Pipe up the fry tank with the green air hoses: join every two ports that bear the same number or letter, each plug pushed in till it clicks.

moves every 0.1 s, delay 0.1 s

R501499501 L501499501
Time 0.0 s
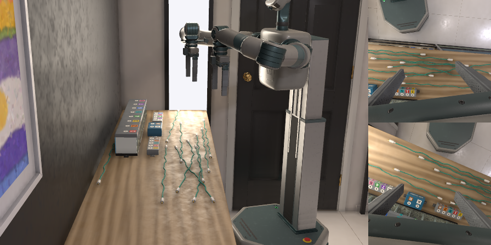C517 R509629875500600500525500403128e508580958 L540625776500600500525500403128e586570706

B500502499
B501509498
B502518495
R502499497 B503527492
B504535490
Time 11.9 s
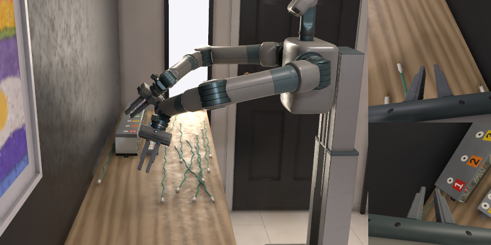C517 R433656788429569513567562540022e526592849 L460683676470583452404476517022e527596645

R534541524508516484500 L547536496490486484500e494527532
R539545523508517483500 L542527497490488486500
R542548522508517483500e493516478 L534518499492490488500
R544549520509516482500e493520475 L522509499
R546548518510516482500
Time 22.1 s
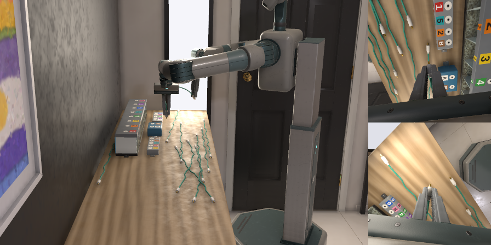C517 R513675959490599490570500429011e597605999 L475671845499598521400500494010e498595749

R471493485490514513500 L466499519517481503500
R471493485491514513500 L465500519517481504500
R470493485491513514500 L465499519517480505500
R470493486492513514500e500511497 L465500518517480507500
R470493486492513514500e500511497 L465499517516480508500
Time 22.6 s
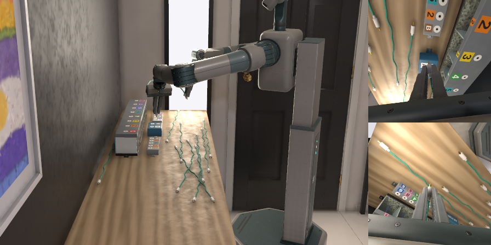C517 R501672953471594481555500416011e598609999 L460671853486590542406501467010e500599746

R471493486493513514500 L465499517516481509500
R471493486493513514500 L464499516515481509500
R470492487494513514500 L463499517514482509500
R471492488495514515500 L463499517512485508500
R472493489495513515500 L463501518509489507500e494518520
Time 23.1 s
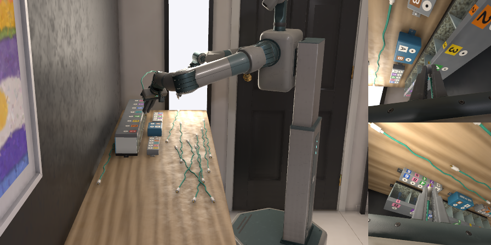C517 R489670947450584479538500408011e598614999 L445671859463577553418500443010e502606746

R474493489496512514500 L462503517505493504500e490511525
R476493490496511513500 L463503517e487505529
R482494492497509510500 L468503515501498501500e488503527
R486495495498507508500 L476502511
R493496496 L487501507
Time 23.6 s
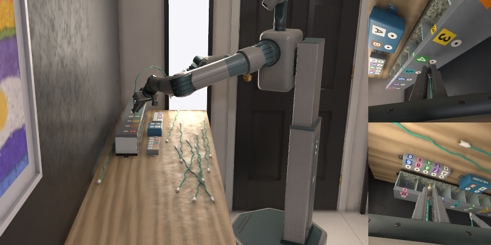C517 R479668943434573484524500403011e596622997 L431673866454570554424501435010e498610754

L494499503
hold
R501499500
hold
hold
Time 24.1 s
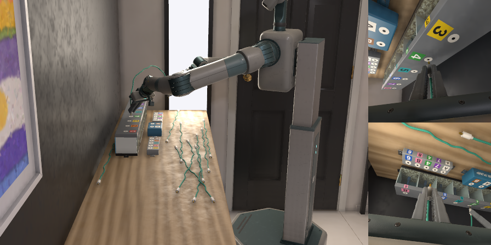C517 R476667942430570486519500402011e596624996 L426673868453570554424500434010e497610757

hold
hold
L501501500
L501503501499500500500
L501505501
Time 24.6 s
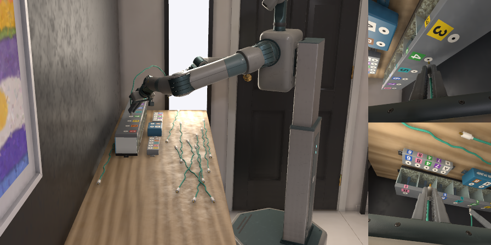C517 R476667942430570486519500402011e596624996 L426673868453570554424500434010e497610757

L501506501
L501507500
L501507499499500500500
hold
L501505499499500499500
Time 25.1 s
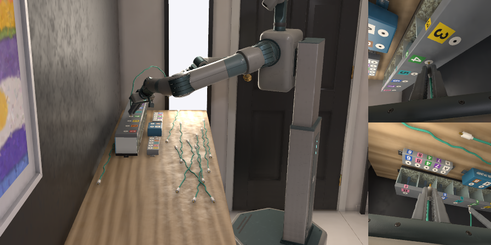C517 R476667942430570486519500402011e596624996 L426676868453570554424500435010e497611758

hold
hold
hold
L502508498498500499500
L502513497
L503518497497500498500
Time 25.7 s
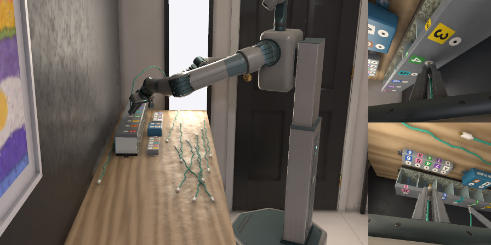C517 R476667942430570486519500402011e595624996 L426676868454570554424500435010e497612759

L503521496496499497500
L503526495495499496500
L504530494494499495500
L504534493494499494500
L504534493493499494500
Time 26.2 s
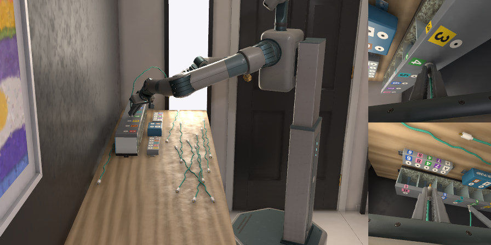C517 R476667942429570486519500402011e595624996 L426677868453571553425499434010e497613759

L504535493
L504534493
L504526495495500496500
L503517496497501497500
L502507498499501499500
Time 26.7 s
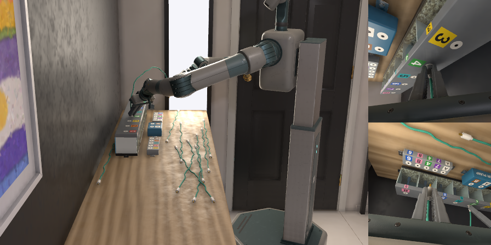C517 R476667942429570486519500402011e595624996 L426678868453571553425500434012e497613760

L502499499500501500500e499497500
L501498500e499496500
Le499497501
L501497500500500501500
hold
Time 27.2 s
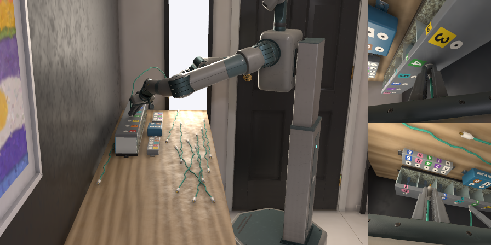C517 R475667942430570486519500402011e595624996 L426678868454571553424500435012e497613759

hold
hold
hold
R502507501500501500500 L501497499501500500511
R503516501500503500500
R503531501500506500500 L503495498
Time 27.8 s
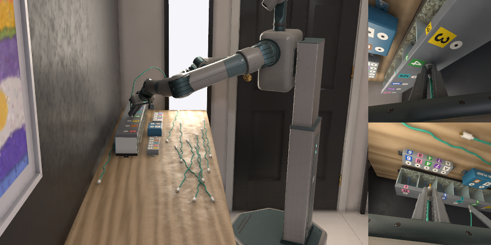C517 R476667942430570486519500402011e596624996 L426678868454571553424500435012e497612759

R502544502500508500500 L506495496
R495551502500509500500 L509491493
R485552502500510501500e490531476 L513486490
R473543502500509501500e479525472 L522484489
R464533501501508501500e470518469 L532483490
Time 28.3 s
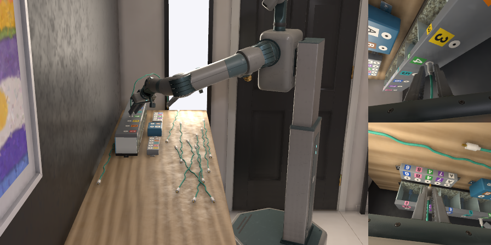C517 R474684943429570493509500400011e596635990 L428675866454570554424500435023e498611756

R460522500 L545485494
R461514500501503500500 L554486497
R468507500 L560488500
R478503500 L562488501
R488501500 L563488501e506501491
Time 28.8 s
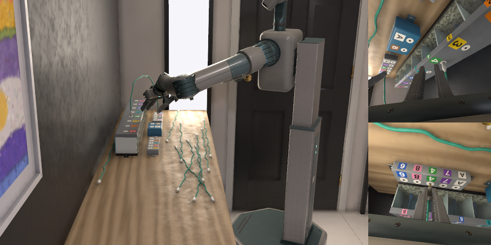C517 R458694943428570499502500400011e584639980 L447669864454570554424500434023e502610747

L562488501
L561488500
L558489501
L547491500
L534493501
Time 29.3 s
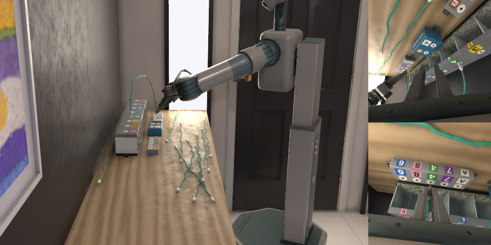C517 R456694943428570499502501400011e582639978 L471664864453570554424500434023e505612743

L520496501
hold
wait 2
L502499500
hold
hold
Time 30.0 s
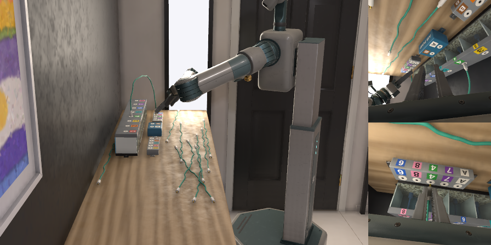C517 R456695943428570499502500400011e582639978 L478663865454570554424500435023e505613743

R500501500
R499504500
R499505500
R500506501
R501506501
R502507501500500499500
